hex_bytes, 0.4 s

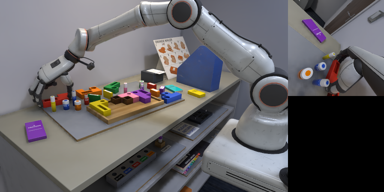R -375 371 883, -16 95 26, -85 1 -53, 100, tips 22 4 177, 34 126 178, 9 126 177, -14 58 83, -30 58 76. Base. Camera 1158, 1 36 93, 100 -3 0

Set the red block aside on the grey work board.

7A280762781E8048505FB8008008008008008008008008008068107E37F780C7E1800800800
